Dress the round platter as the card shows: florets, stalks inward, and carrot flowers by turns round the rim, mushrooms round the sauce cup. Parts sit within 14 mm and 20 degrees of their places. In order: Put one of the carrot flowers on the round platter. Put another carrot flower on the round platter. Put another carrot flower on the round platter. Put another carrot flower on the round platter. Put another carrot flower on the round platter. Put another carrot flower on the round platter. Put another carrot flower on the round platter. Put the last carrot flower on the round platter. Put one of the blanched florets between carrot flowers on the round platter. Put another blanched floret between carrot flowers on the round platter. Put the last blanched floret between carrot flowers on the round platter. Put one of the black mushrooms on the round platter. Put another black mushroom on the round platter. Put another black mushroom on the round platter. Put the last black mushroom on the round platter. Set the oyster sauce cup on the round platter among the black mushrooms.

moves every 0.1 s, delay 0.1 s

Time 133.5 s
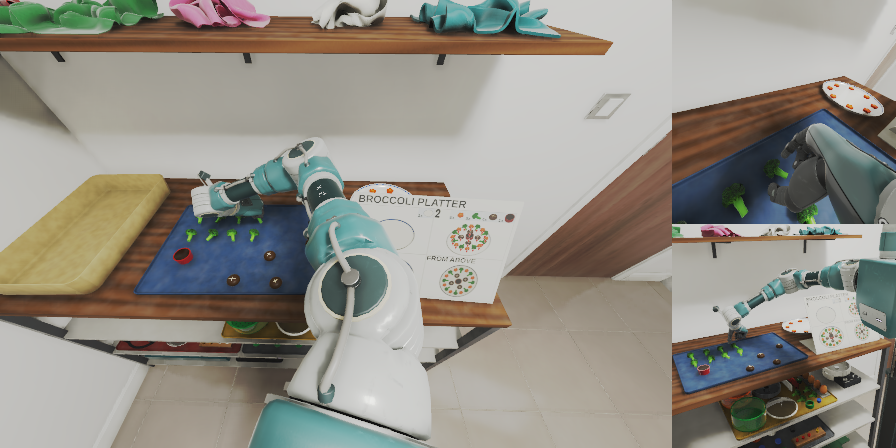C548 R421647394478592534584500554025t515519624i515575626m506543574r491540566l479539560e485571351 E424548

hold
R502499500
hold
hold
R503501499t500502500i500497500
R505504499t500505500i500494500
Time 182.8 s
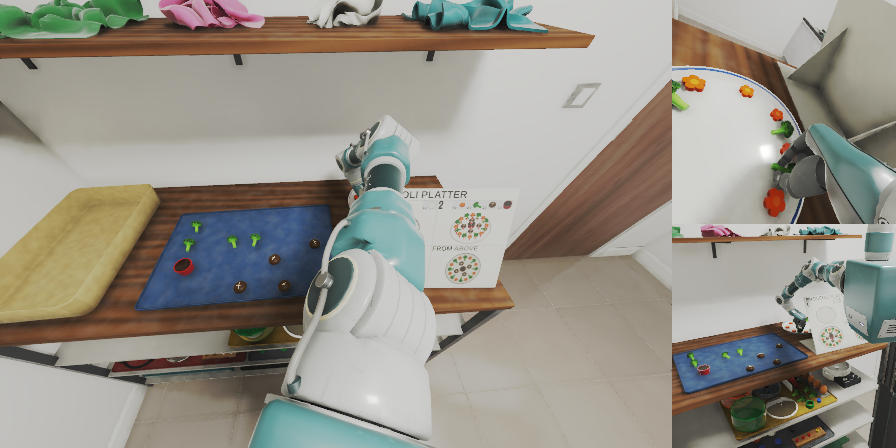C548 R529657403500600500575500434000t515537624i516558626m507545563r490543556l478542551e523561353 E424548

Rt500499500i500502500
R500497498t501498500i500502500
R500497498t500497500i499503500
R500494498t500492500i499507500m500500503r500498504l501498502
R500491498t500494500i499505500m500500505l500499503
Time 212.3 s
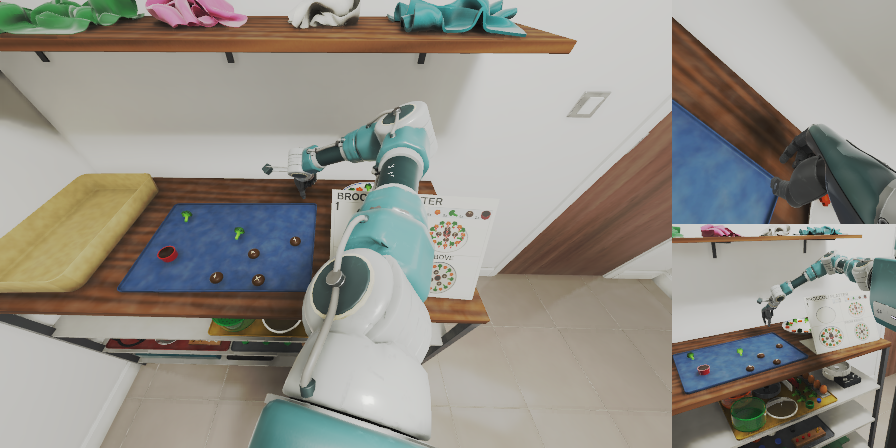C548 R465642415500600500494500600011t515528624i515566625m506544574r490540566l479539560e526554351 E424548

B563518513
B562517512
B560517512
B558516512
B555515511
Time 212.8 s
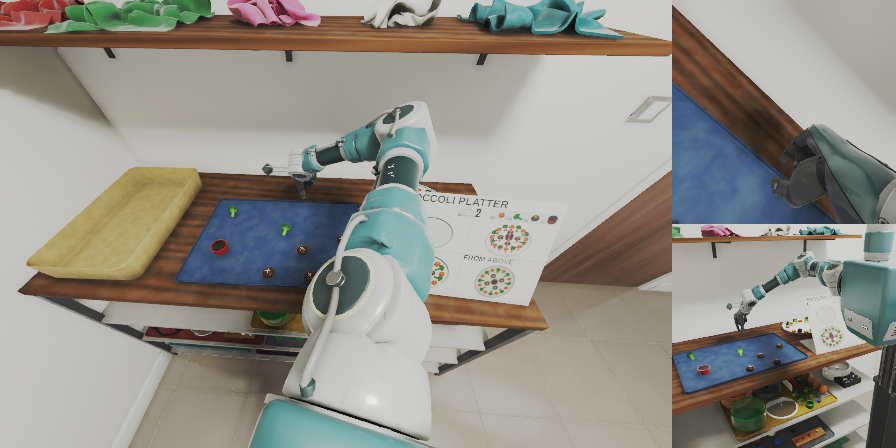C548 R465642415500600500494500600011t515528624i515566625m506544574r490540566l479539560e527554351 E424548

B552514511
B549514510
B545513509
B540511508
B535510507
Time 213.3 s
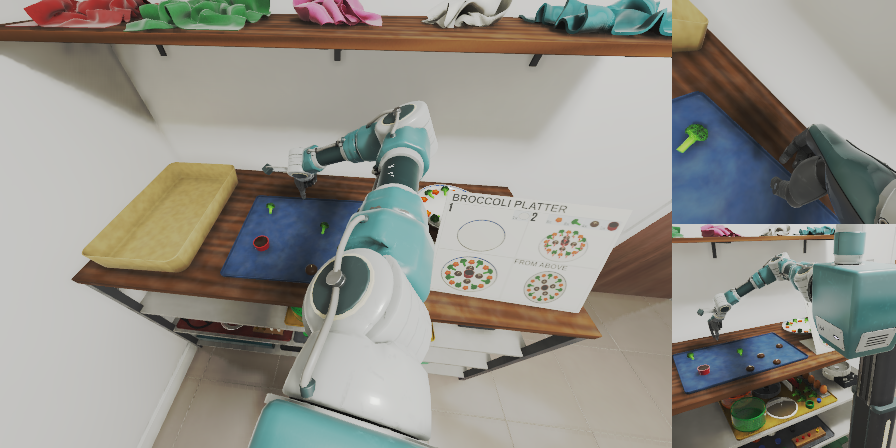C548 R465642415500600500494500600011t515528624i515566625m506544574r490540566l479539560e529554351 E424548

B531508506
B526507505
B520505504
B514504503
B509502502
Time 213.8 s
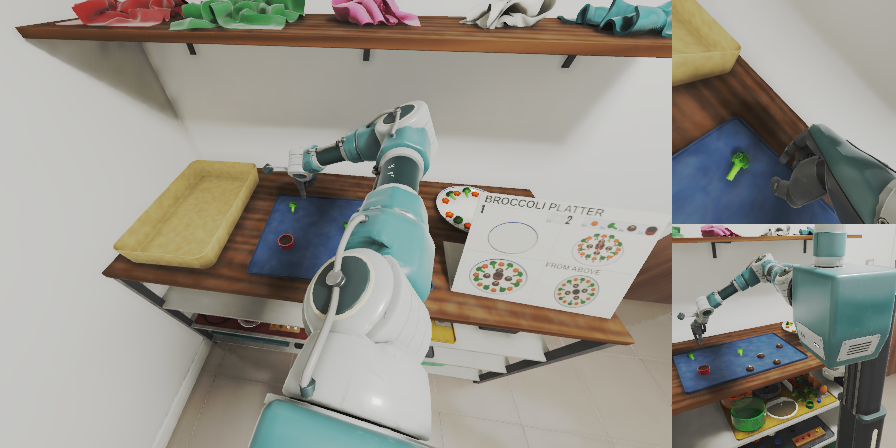C548 R466642415500600500494500600011t515528624i515566625m506544574r490540566l479539560e531554351 E424548

hold
B501493500
B501483499
B503473499
B504470500
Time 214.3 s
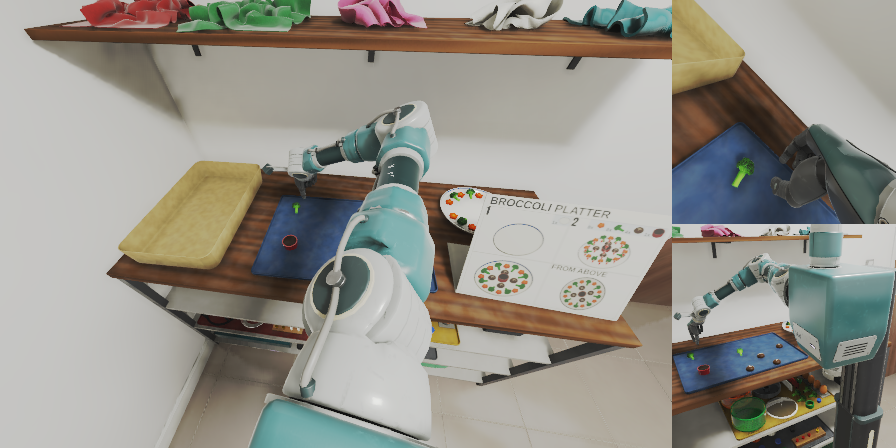C548 R465641416500600500494500600011t515528624i515566625m506544574r490540566l479539560e530554354 E424548

B503473500
B502482500
hold
hold
hold
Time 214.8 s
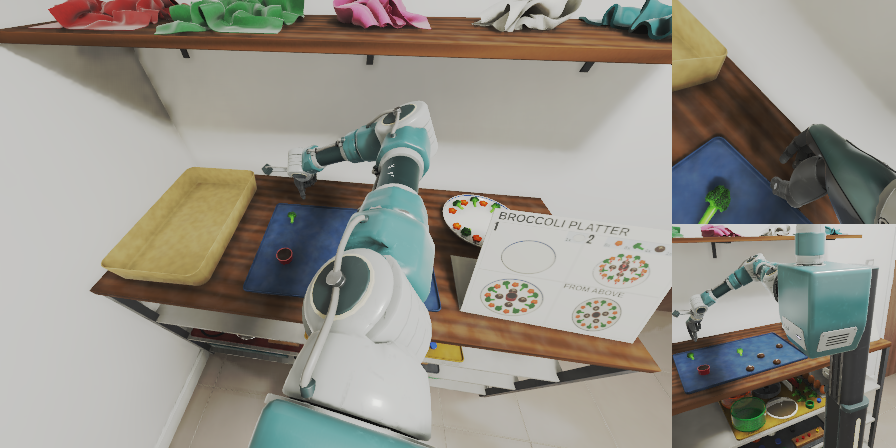C549 R465642414500600500494500600011t515528624i515566625m506544574r490540566l479539560e530553349 E424548

hold
hold
hold
hold
hold
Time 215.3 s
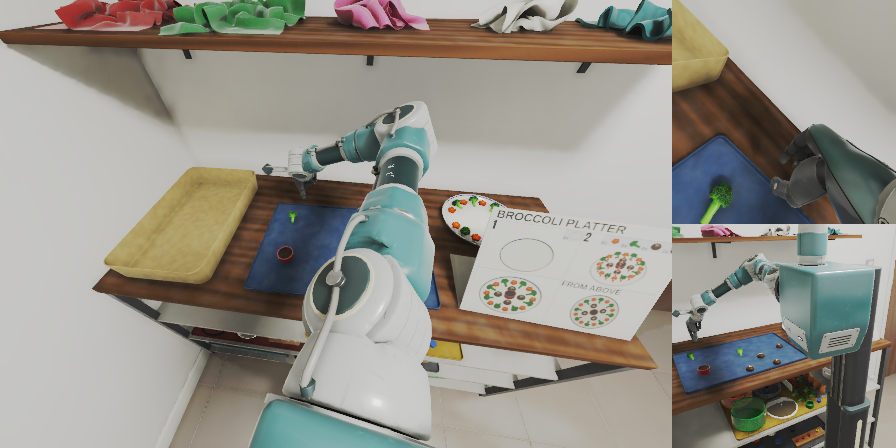C548 R465642415500600500494500600011t515528624i515566625m506544574r490540566l479539560e530554351 E424548

hold
hold
R500499498500503500500
R498499496500507500500
R496499493500513500500
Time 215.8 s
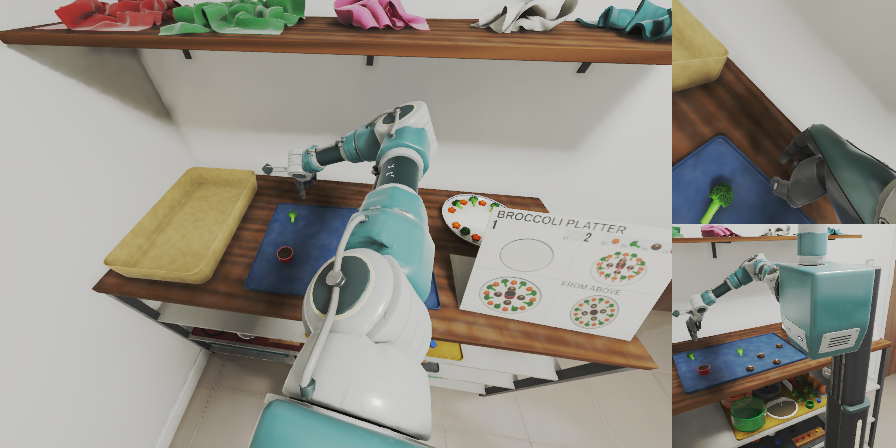C548 R465642415500600500497500600011t515528624i515566625m506544574r490540566l479539560e530554351 E424548

R494499490500519500500
R491499488500526500500
R490499486500532500500
R489499485501535500500
R489499485501536500500
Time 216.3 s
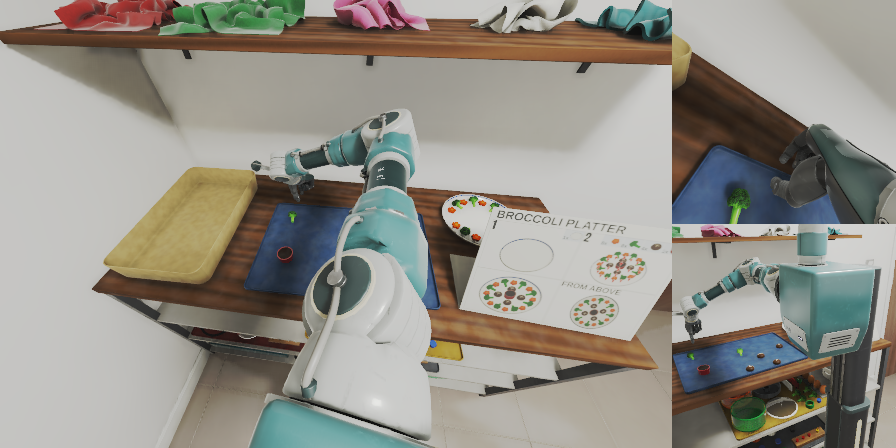C548 R461642410499600500540500592011t515528624i515566625m506544574r490540566l479539560e520560353 E424548

R489501485500537500500
R490503484499537500500
R489505484500537500500
R489506485500536500500
R490507486500534500500e463514497
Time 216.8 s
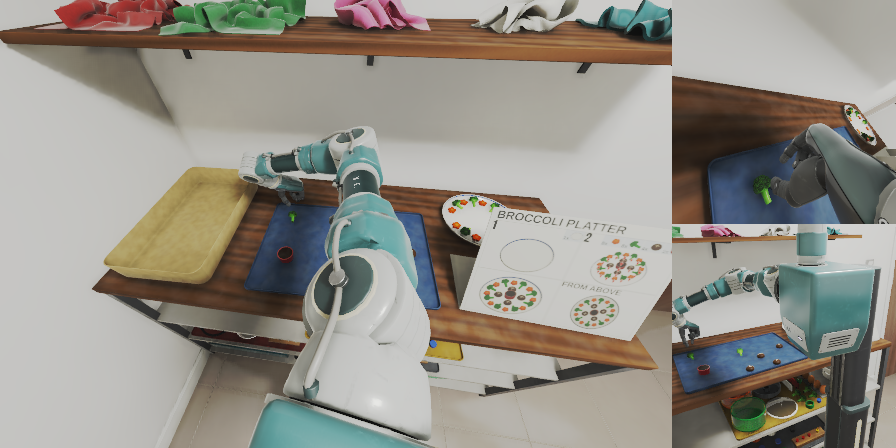C548 R455643402499600500588500548011t515528624i515566625m506544574r490540566l479539560e502569354 E424548

R492506487500530500500
R494505490500523500500
R497506492500516500500
R498504495500510500500
R500502497
